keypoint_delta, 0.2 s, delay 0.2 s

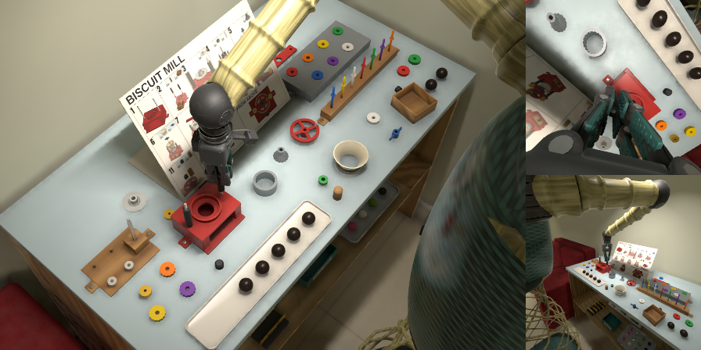R -95 1129 773, 1 100 0, -19 0 -98, 9. Base. Camera 2062, 0 83 56, 100 0 0

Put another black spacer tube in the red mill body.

R501521500498499492501499510
